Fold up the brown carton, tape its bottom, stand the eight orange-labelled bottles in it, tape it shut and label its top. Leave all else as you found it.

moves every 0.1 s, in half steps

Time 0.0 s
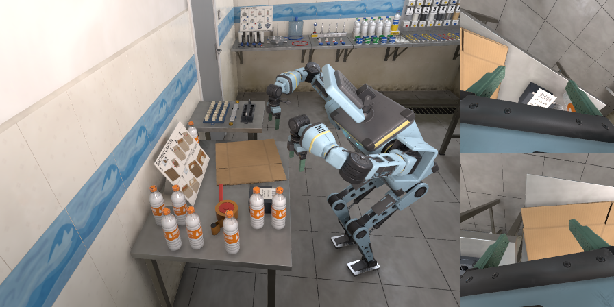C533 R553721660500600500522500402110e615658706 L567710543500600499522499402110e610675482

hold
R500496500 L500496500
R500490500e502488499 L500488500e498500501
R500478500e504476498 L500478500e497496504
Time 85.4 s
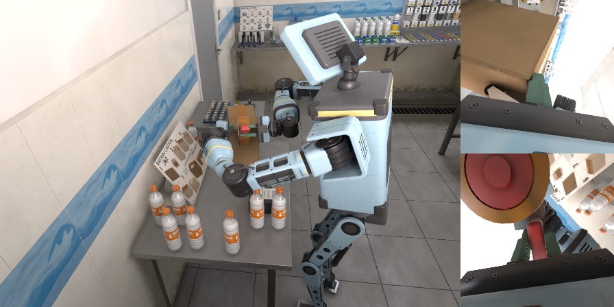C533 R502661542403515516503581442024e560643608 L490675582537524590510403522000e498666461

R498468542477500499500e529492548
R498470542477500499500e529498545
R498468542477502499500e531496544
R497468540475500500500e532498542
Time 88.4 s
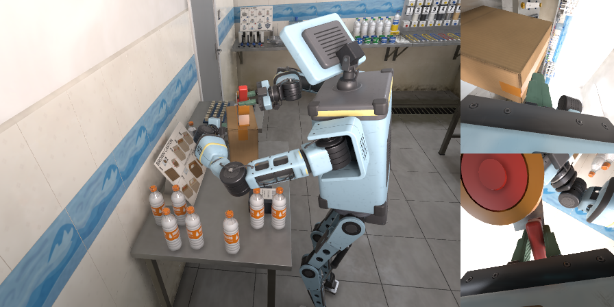C533 R502624539403520512504564423022e560628609 L483668575537526589510403524000e497660456

R501500497 B497509515
B495514523
B493519530
B491523537
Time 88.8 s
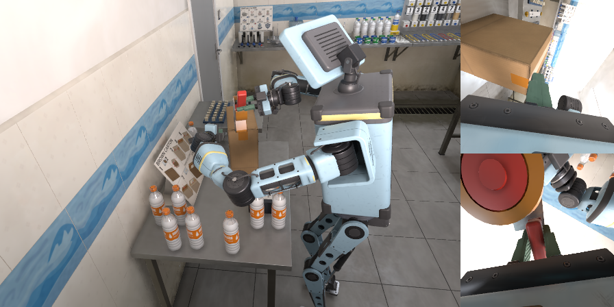C533 R499624524402520504510564424022e553628599 L477668558530526592508403525000e500661443

B490527542
B489530548
B488532552
B487534555
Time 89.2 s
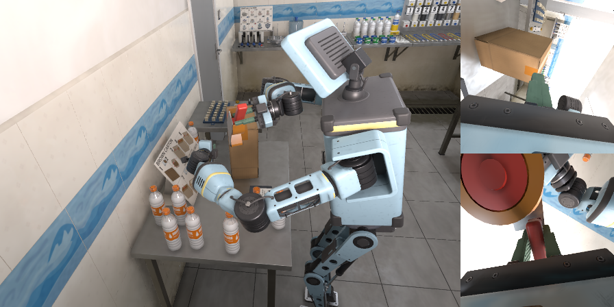C533 R497624494402520490521564426022e540628577 L470668524516526595504403525000e509660415

B486535558
B485536560
B485537560
L503500501 B485537560
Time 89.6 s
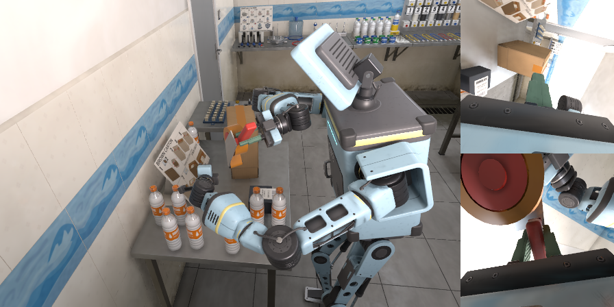C533 R501624457406520473534564431022e528628547 L469668482499526597500403526000e526661382

B486536558
B486534555
B487532552
B488529548
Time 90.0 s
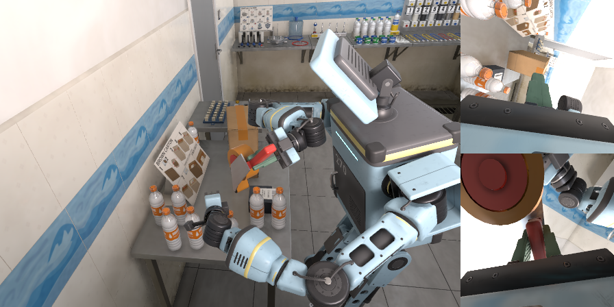C533 R510624424412520458544564437022e522628517 L475668444483526595496403525000e548661354

B490526543
B492523537
B493519530
B495515523
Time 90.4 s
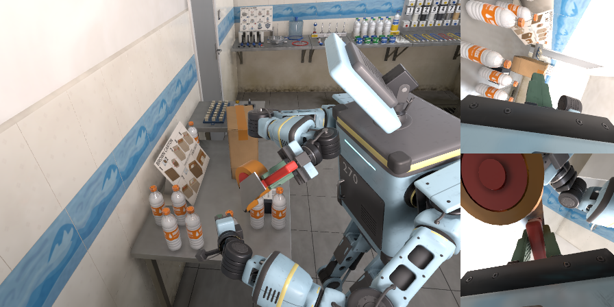C533 R519625405417520449551564442022e521628497 L482668420473526593493403525000e565661338

B496510517
B498505509
hold
hold
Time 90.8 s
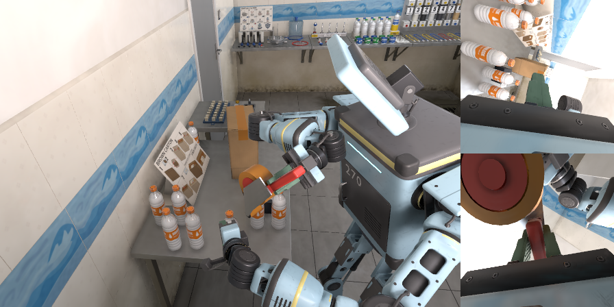C533 R521624401418520447552564443022e521628491 L484668416471526592492403525000e571661334

hold
hold
hold
hold
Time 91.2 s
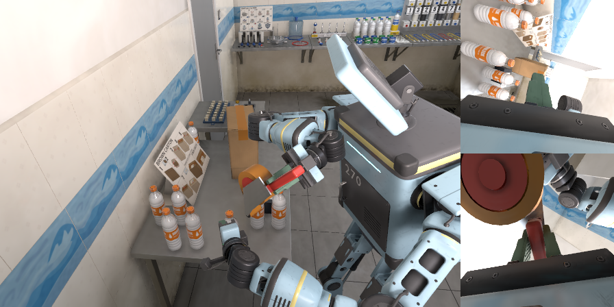C533 R521624401418520447552564443022e521628491 L484668416471526592492403525000e570661334

hold
hold
R484500541490502485500
R467502585478506469500
R457504605474508462500
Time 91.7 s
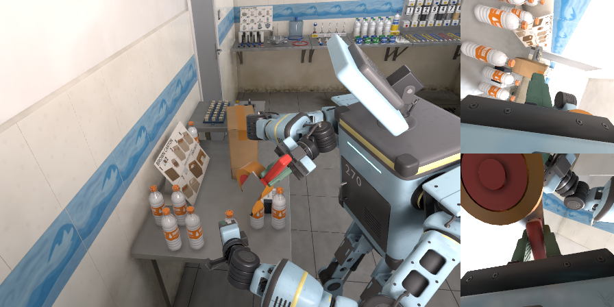C533 R516625412420527446560549436022e520633500 L484668415471526592492403525000e571661334

R457502605473508463500e500544605
R459502600474510462500e509538604
R461502599476512461500e516536601
R461500599474514462500e522530595
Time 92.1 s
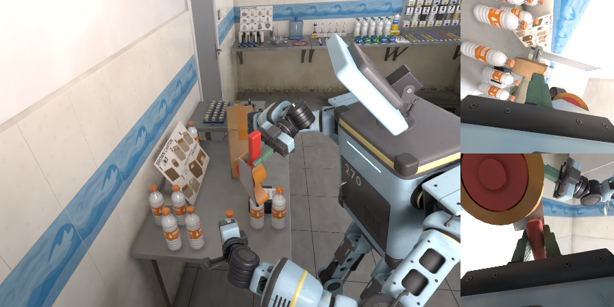C533 R507626434426540446564516425022e521642522 L484668415471526592493403525000e571660334

R460504602477516462500e528528592
R460502602477516462500e533524585
R461500599479518461500e535518581
R461504599479520461500e536514574
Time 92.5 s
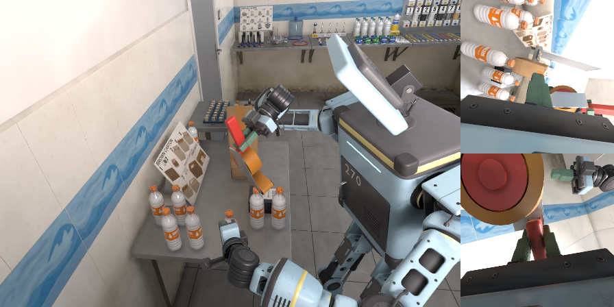C533 R498627456433552447554484417022e528648541 L484668416471526592492403525000e571661334

R461500599480520463500e537508568
R462502601482522462500
R462502601482524462500
R462508601483524461500
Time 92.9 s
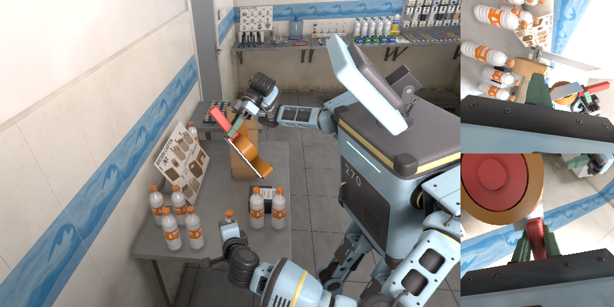C533 R490628477441563449531459414022e536649554 L484668416471526592493403525000e570661334

R463514598483524461500
R465534590484526463500
R469560581486528462500
R477582563488530461500
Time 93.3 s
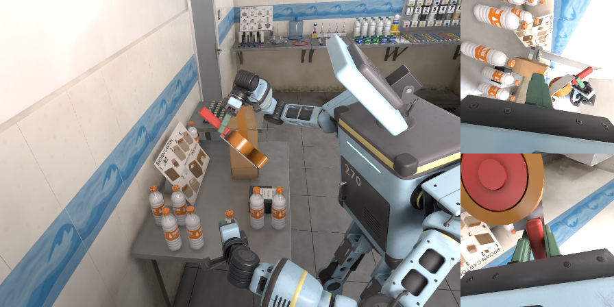C533 R482638496451573452500445416022e544651563 L484668416471526592492403525000e570661334

R485594547488530461500
R489600538489532463500
R490602535490532465500
R490602535491532464500
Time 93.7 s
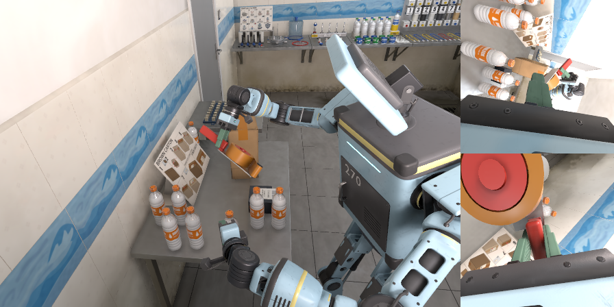C533 R480660504461581456466443425022e551657568 L484668416471526592492403525000e570661334

R490604535493532463500
R491602534493534463500
R491602534494534464500
R491600534495534466500
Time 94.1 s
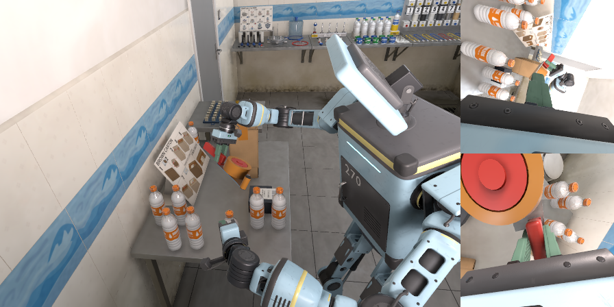C533 R477683512472588461435453440022e554662569 L484668416471526592492403525000e570661334

R491600534497536465500
R491602534498538467500
R490602533498536467500
R491600534501536468500
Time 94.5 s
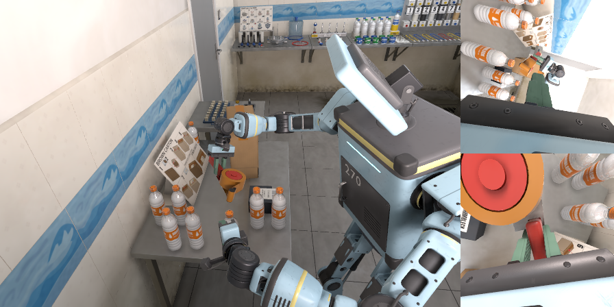C533 R475705519485593467412472462022e554668566 L484668416471526592492403525000e570661334

R491600534503538469500
R493600529504538470500
R495602523502538471500
R498604517503532476500
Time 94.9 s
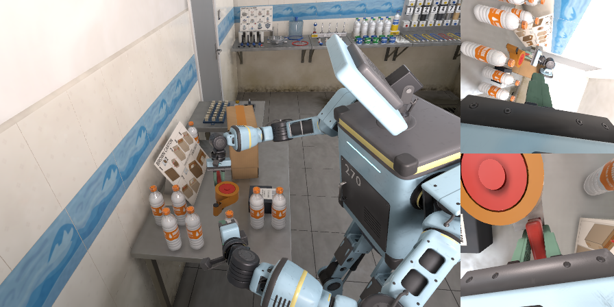C533 R474728525497596473401493489022e551674559 L483668416471526592492403525000e570661334

R499604510502522483500
R498604505502512492500
R499598503e490526465
R502568499e491516475
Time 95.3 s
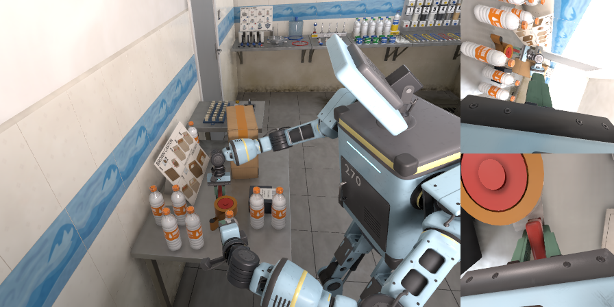C533 R474751527500597476400500497022e548681550 L483668416471526592492403525000e570661334

R501536497e494508485
R500520500e494506489
R502520499496500497528e493504488
R499512498
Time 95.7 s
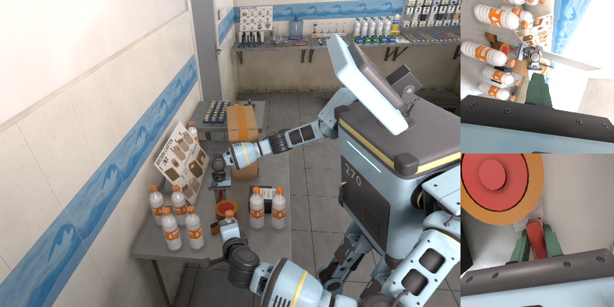C533 R473756526501597475400500497033e547683547 L484668416471526592492403525000e571661334

hold
hold
R503494501
R501456502
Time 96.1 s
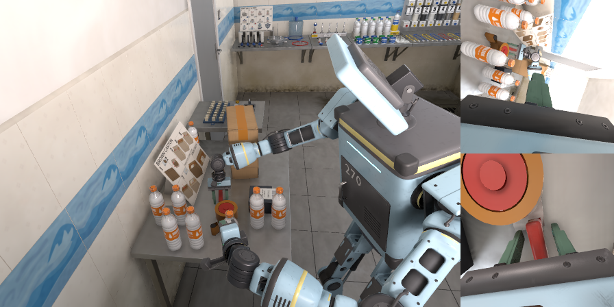C533 R474755526501597475400500497050e547682547 L484668416471526592492403525000e571661334

R500424500
R500440500
R502480499
hold
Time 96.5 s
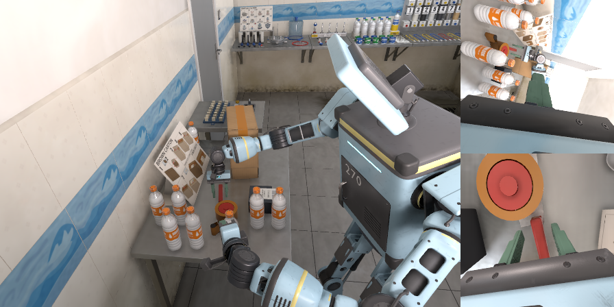C533 R474745526501597475400500497050e548680551 L484668416471526592492403525000e571661334

hold
hold
hold
R501498502
hold
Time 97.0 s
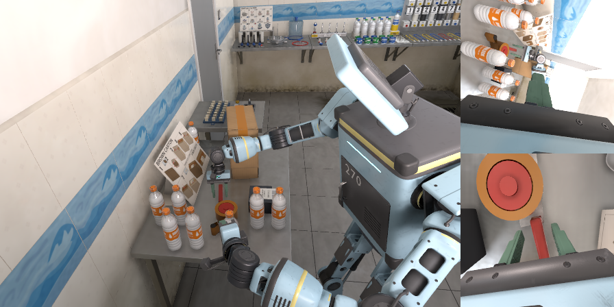C533 R474745526501597474400500497050e548679551 L484668416471526592492403525000e571661334

hold
hold
R500454500
R500410500
R498390501
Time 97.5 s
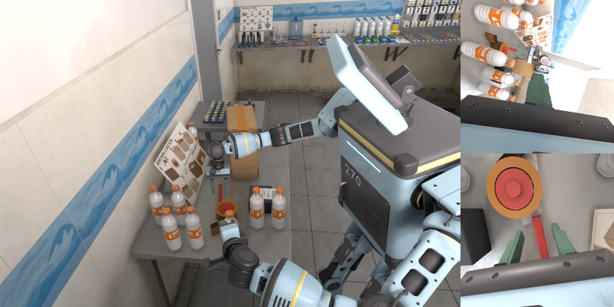C533 R473735527501597475400500497050e549677554 L483668416471526592493403525000e570660334

R502394499
R500394500
R501394502e490460519
R503396501e487458514
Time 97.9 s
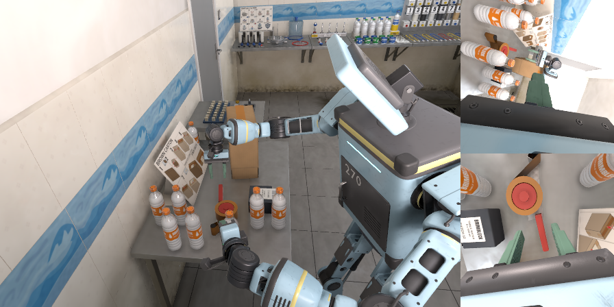C533 R473712527501597475400500497050e547669559 L484668416471526592492403525000e570661334

R502394499
R500392500
R500396500e482448508
R500396500e484430513
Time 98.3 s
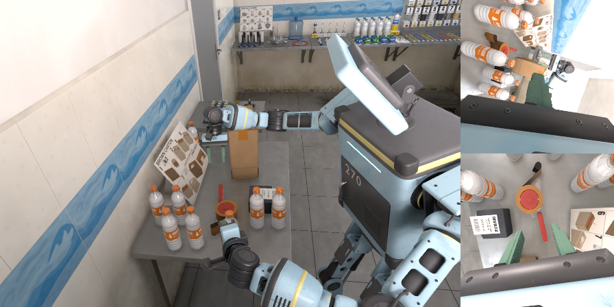C533 R474689527501597475400500497050e544660560 L484668416471526592492403525000e570661334

R501394502e486424512
R501392502e488424507
R502404499e487432501
R500438500e493456499
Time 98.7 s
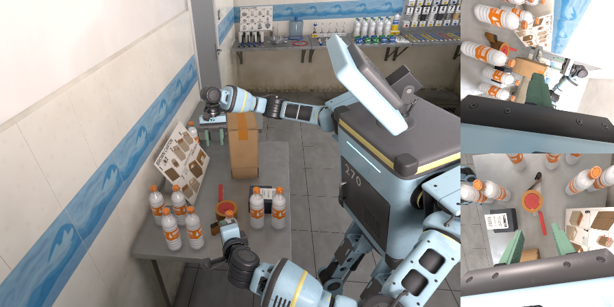C533 R474667527501597475400500497050e541644562 L484668416471526592492403525000e570661334

hold
hold
hold
hold
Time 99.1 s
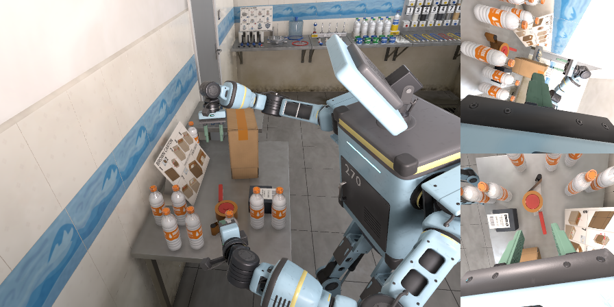C533 R474664527501597475400500497050e541642562 L484668416471526592492403525000e570661334

B500499500
B499496500
B498493500
B497491500
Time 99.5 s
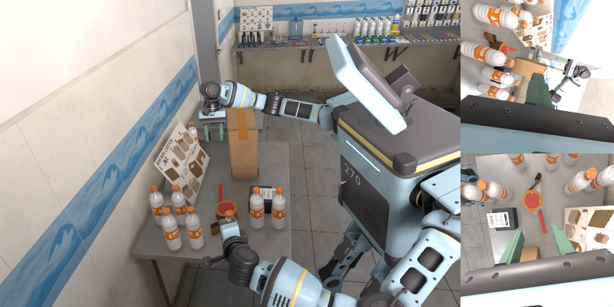C533 R474664529501597475400500497050e541642563 L484668418471526592492403525000e570661335

B497489500
B496486500
B495483499
B495481499
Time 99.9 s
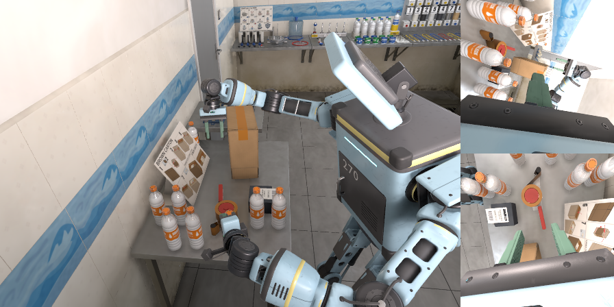C533 R474664535501597475400500497050e541642569 L484668424471526592492403525000e571661341

B494479500
B494476500
B493474500
B492472499
